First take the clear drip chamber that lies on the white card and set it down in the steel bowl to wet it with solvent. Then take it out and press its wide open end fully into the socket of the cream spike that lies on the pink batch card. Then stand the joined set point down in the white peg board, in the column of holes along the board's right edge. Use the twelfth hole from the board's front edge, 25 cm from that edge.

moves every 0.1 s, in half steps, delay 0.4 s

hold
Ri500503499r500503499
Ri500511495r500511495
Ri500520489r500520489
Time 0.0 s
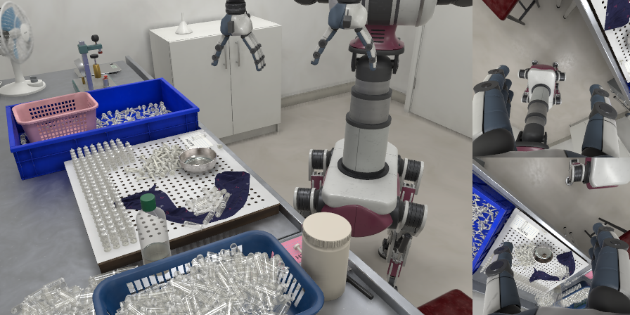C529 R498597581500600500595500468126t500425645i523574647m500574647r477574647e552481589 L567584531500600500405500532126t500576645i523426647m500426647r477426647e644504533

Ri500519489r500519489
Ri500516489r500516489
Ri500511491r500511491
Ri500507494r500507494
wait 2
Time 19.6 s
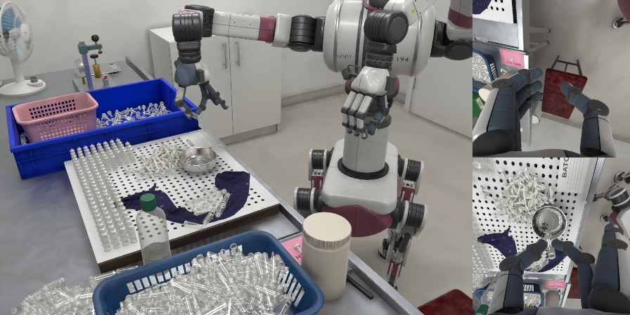C529 R466619538500600500582500557006t500484645i523588641m500508646r477589640e467572617 L572613487485598483585521549029t500524645i523477647m500477647r477477647e641520534

R498558496504500498500e489540493 L498562496504500498500e502546466
R498562496e488550497 L498564496504500500500e539566421
R500552500500500500500e490550499 L500554502e556576405
R502544502e490552499 L502544500e554580409
R500544502e490558497 L500544500e545584416
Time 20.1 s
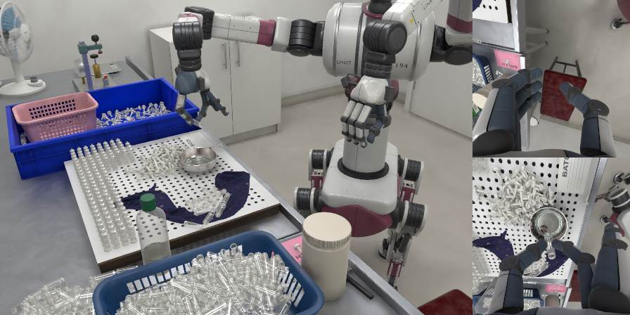C529 R466626538500600502582499557006t500484645i523588641m500508646r477589640e467574616 L572620487487598485585519549029t500524645i523477647m500477647r477477647e639523533

R500544502t500513494i500501499m500485493e488566499 L500540500498500500500e539586421
R500536500e490566499 L500532502e533580432
R500526502498500500500t500513495i500499500e490564499 L500524502496500500500e526570445
R500514504496500500500t500512495i500497502e492560501 L500514502496500500500e520558460
R500502502i500495503e496536500 L500500502e514532478
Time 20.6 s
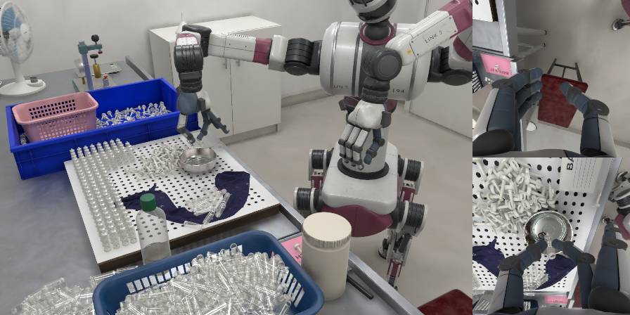C529 R466639538501600502582498557006t500484644i523588641m500508646r477589640e464588616 L571634487486598487585519550029t500524645i523477647m500477647r477477647e650543512

R500494502
Ri500499501
Ri500499500 L500504502500500500500
Ri500501499
R500504498
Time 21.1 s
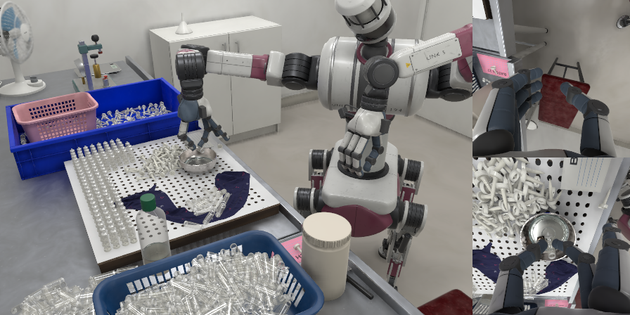C529 R466644538500600500582500557006t500485644i523585642m500509646r477589640e461603616 L572638487486598484585521549029t500524645i523477647m500477647r477477647e656559499

R502512500i500499500 L485502490e486520485
R502530500 L462506470e470544469
R500544500i500496502 L438514449e451570455
R500546502i500496502e501522508 L422512436e433580461
R500540504e501524506 L414514433e419568479
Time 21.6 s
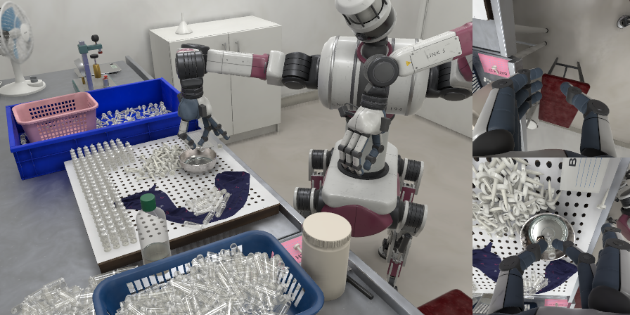C529 R466643538500600500582500557006t500485644i523584642m500509646r477589640e462603616 L572637487485597483585521549029t500524645i523477647m500477647r477477647e657558499

R498534502e498518504 L412516430e411552496
R500524500e500508502 L412512431e406544509
R502520502500500502500 L414512431
R500516498 L422528432
R498508500500500500500 L437542441
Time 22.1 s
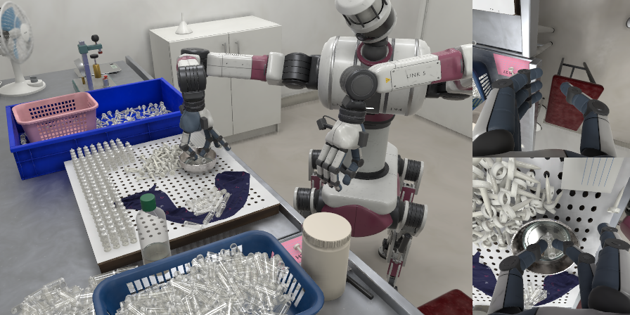C529 R466654538500600500582500557006t500485644i523579645m500509646r477589640e461607617 L554640472486598484585520549029t500524645i523477647m500477647r477477647e643574491

Ri500499500m500482492 L458554452
R500504500 L478564462
L491564471498502500500
L495558476
L496540486
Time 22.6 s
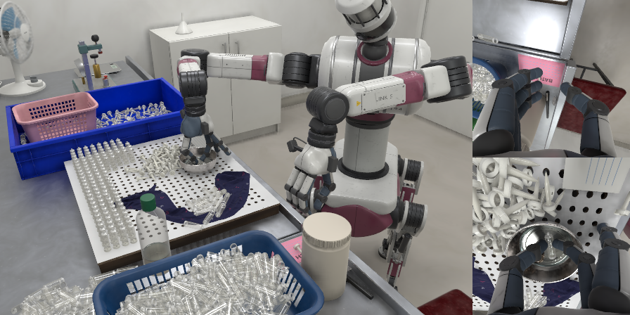C529 R466657539499600500582501557006t500485644i523579645m500509646r477589640e461608617 L535647456486598485585520549029t500524645i523477647m500477647r477477647e618587495

hold
L500502498
hold
hold
Rt500511496m500483492
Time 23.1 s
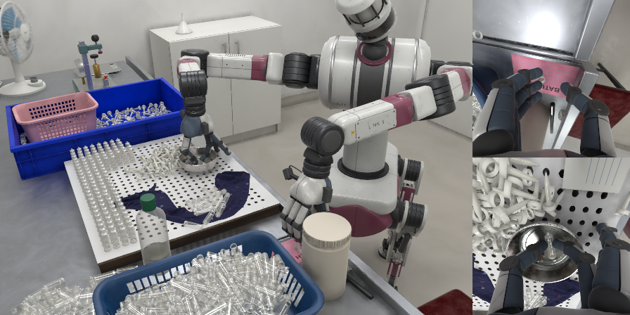C529 R466657539499600500582501557006t500485644i523578645m500509646r477589640e461608617 L533661451486598484585520549029t500524645i523477647m500477647r477477647e612598496

Rt500506498i500508496m500491496r500505497
Rt500498500i500517491m500503499r500506495
Rt500494501i500518489m500510501r500511491
Rt500493501i500513491m500511501r500510491
Rt500493501m500511501r500510492
Rt500493501i500506495m500510501r500506495
Ri500504496m500509501r500506494
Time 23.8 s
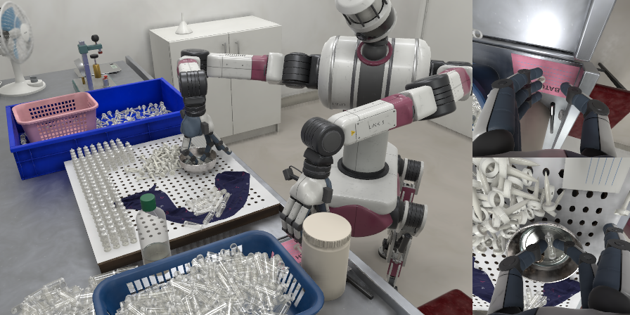C529 R466657538499600500582501557008t500484644i523590639m500511646r477592638e461608617 L533661451486598484585520549029t500524645i523477647m500477647r477477647e612598496

Rt500495501i500504497r500503497
Ri500505496
Rt500501500i500505496m500497499r500500501
Rt500507498i500501499m500489497r500495504
Rt500512497i500495504m500482494r500494505
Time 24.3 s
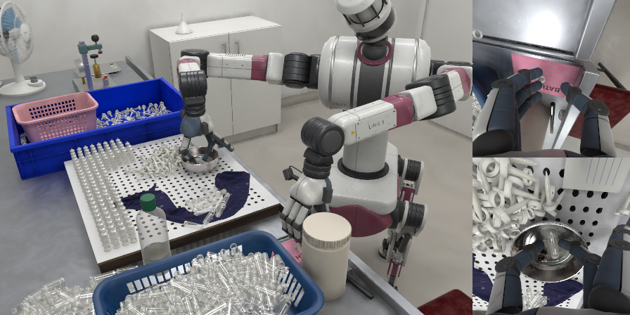C529 R466657538500600500582500557023t500479644i523597634m500519646r477601630e461608617 L533661451486598484585520549029t500524645i523477647m500477647r477477647e612598496

Rt500511497i500492506m500485495r500492506
Rt500496502i500504496m500509503r500508493
Rt500493503i500510492m500512505
Rt500492503i500512490m500513504r500510491
Rt500492503i500508493m500507502r500503497
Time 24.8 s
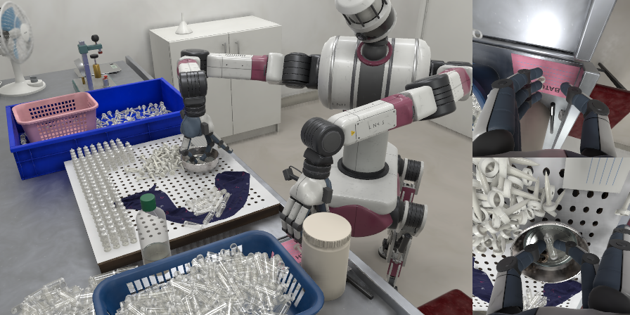C529 R466657538499600500582501557008t500484643i523596635m500510643r477595636e461608617 L533661451486598484585520549029t500524645i523477647m500477647r477477647e612598496

Rt500493502i500503497r500501499 Lt500486500i500488500m500488500r500488500
Rm500504501 Lt500479495i500484502
Rm500504501r500504497 Lt500479494i500483502m500488500r500488500
Rt500494501r500503497 Lt500481493i500483501m500490500r500490500
Rr500501499 Lt500488495i500483500
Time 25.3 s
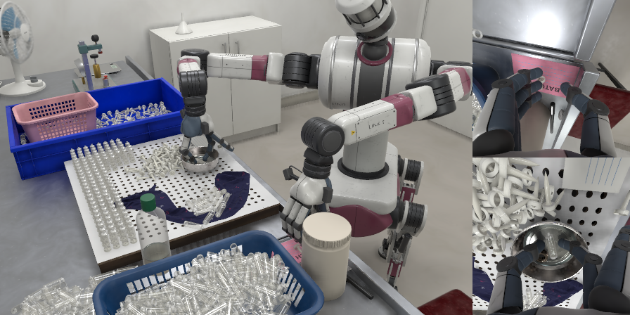C529 R466656539499600500582501557021t500480645i523603629m500519646r477600631e461608617 L533661451486598484585520549029t500524645i523477647m500477647r477477647e612598496

Li500483499
Rm500503501 Li500485498
Rt500497501 Li500490498
hold
hold
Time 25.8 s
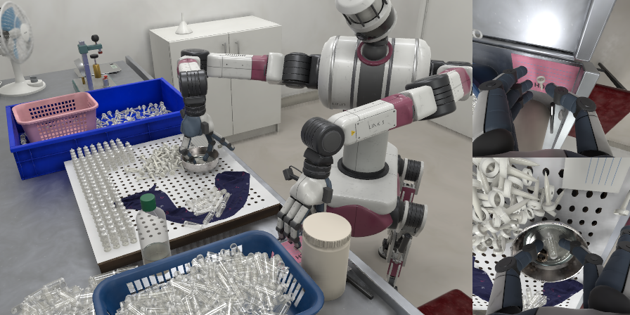C529 R466656539499600500582501557025t500478645i523603629m500520647r477603629e461608617 L533661451486598484585520549020t500498638i523450649m500461647r477461647e612598496

Rt500498501 L500518496498500504500
L499532492497500506500e515518486
Rt500499501 L497536492
Rm500502501 L496524496
Rt500499501 L498514498
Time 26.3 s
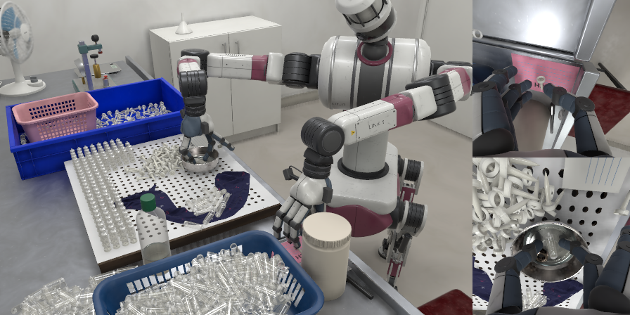C529 R466656539499600500582501557025t500477645i523603629m500520647r477602629e461608617 L533661451485598484585521549019t500497637i523438647m500460647r477460647e612598496

hold
Rt500500501 L498502500
Lt500502502
Lt500503503
Rm500501501 Lt500505505
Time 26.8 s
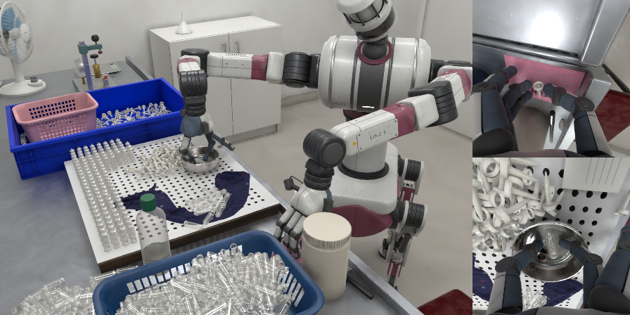C529 R466656538499600500582501557025t500477645i523603629m500520647r477602629e461607617 L533667449483597483584524548019t500496637i523438647m500460647r477460647e613602495

Lt500507506m500509500
Rt500501500 Lt500508506m500511500
Rm500501500 Lt500509506
Rt500501499 Lt500510505m500506500
Lt500510504m500509499
Rm500501500 Lt500510503m500511498
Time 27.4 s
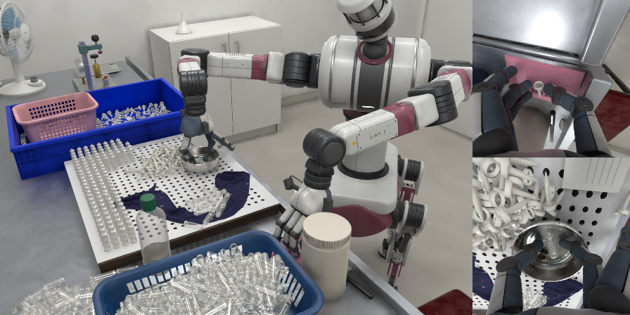C529 R466656538499600499582501557025t500478646i523603629m500520647r477602629e461607617 L532667449483597482584524548017t500496639i523438647m500461647r477460647e613602495

Rt500502499m500500501 Lt500509502m500511497
Rm500500501 Lt500507501
Rm500500501 Lt500503501m500508497
Rm500501500 Lt500500501m500506498
Lm500504499
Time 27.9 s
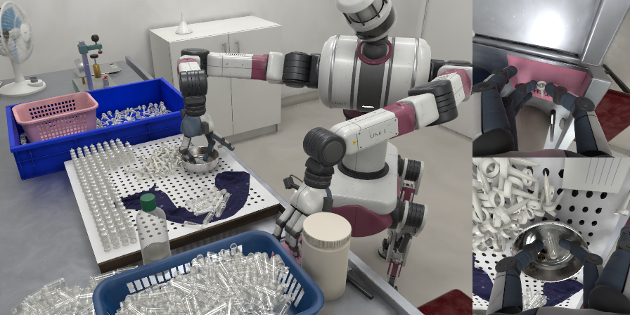C529 R466656539499600500582501557024t500478645i523603629m500520647r477602629e461607617 L532666449483597482584524548011t500499640i523438647m500470647r477460647e613602495

Rt500500501 Lm500503500
Lm500502500
Rt500499501m500500501 Lm500502500
R498506500500496500500 L500502500m500502500
R498508500500492500500 L500494500
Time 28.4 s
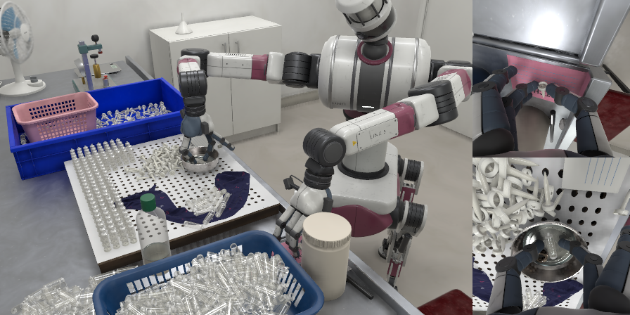C529 R466657539500600500582500557022t500479644i523603629m500520646r477602629e461607617 L532666449483597482584524548011t500500638i523438647m500472646r477460647e613602495

R498508500500490500500 L502486502
Rt500498500 L502480502
L502484502m500503499
hold
hold
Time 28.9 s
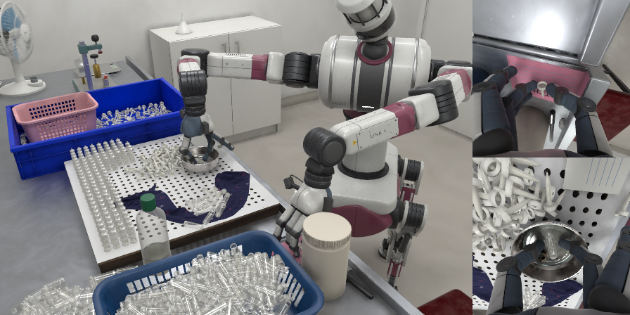C529 R466656539500600500581501559022t500480645i523603629m500520647r477602629e461607618 L533666449483597483584524548013t500501639i523438647m500470647r477460647e613601495

Rm500501500
hold
hold
R500508500t500498501
L498502498
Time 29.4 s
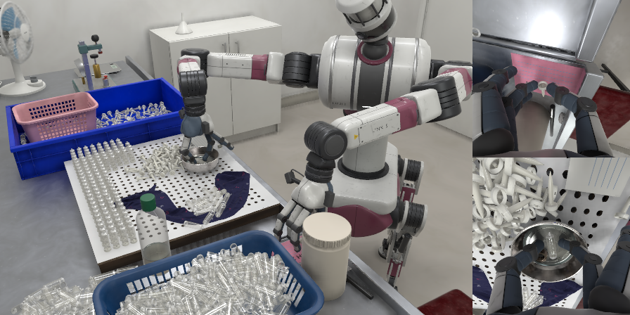C529 R466656539500600500579500561022t500479645i523603629m500519647r477602629e461607618 L533663450483597482584524548013t500502640i523438647m500471646r477460647e614599495

Rm500501501
hold
hold
Lm500510500
Rt500498501
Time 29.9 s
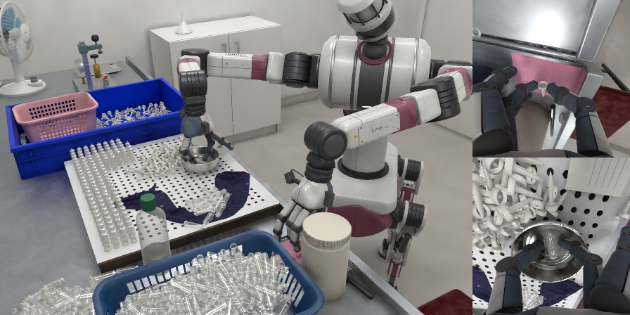C529 R466657539499600500579501561022t500479645i523603629m500519646r477602629e461607618 L533663450483597482584524548013t500502640i523438647m500471646r477460647e614599495

hold
Rm500502501 Lt500499500m500507499
Lm500506499
hold
hold
hold
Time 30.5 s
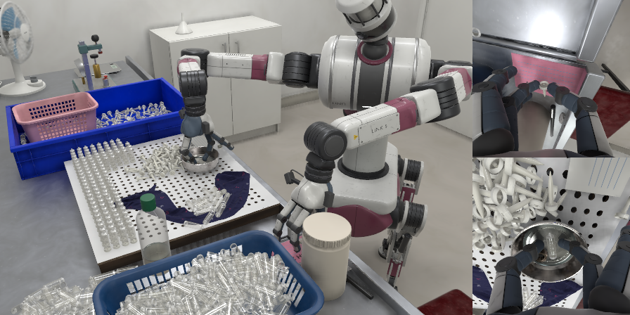C529 R466657539499600500579501561022t500479645i523603629m500519646r477602629e461607618 L533663450483597482584524548011t500503640i523438647m500474648r477460647e614599495

hold
Rt500504501m500496501
Rt500504500m500496500
Rt500505500m500495500
Rt500506500m500494500
Rm500495500
Rt500506500m500496500
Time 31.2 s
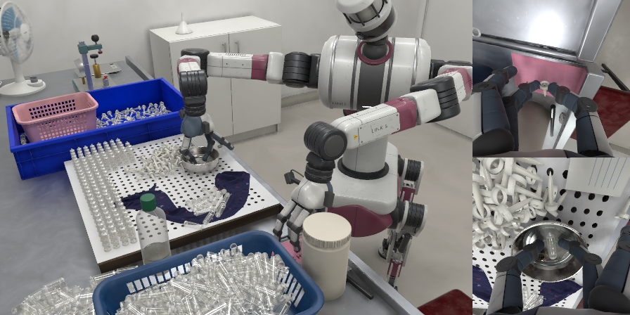C529 R466656539499600500579501561021t500480645i523603629m500518647r477602629e461607618 L533663450483597482584524548012t500504641i523438647m500474648r477460647e614599495

Rt500504499m500496499
Rt500509496i500496504m500487494r500497503
Rt500514494i500494505m500480490r500494505
Rt500515494i500494505m500479490r500494505
Ri500494505r500494505
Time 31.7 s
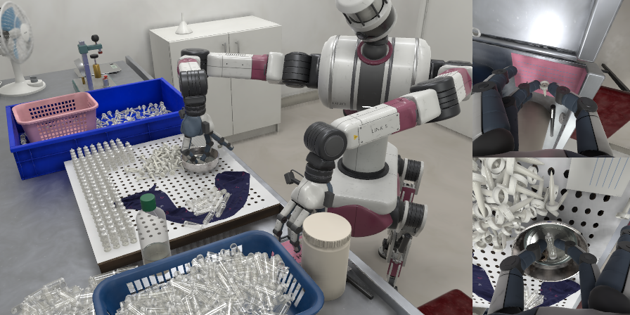C529 R466656538499600499579502561010t500484645i523603629m500512647r477602629e461607618 L533663450483597483584524548012t500504641i523438647m500474648r477460647e614599495

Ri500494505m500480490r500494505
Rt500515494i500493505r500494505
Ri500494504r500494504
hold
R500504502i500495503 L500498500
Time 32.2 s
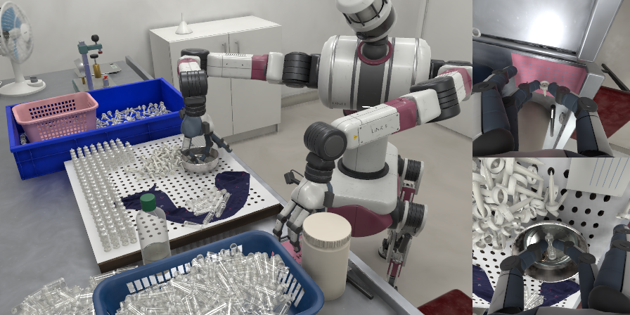C529 R466657538499600499579501561006t500486644i523596635m500509646r477596635e461607618 L533663450483597482584524548012t500504641i523438647m500474648r477460647e614599495

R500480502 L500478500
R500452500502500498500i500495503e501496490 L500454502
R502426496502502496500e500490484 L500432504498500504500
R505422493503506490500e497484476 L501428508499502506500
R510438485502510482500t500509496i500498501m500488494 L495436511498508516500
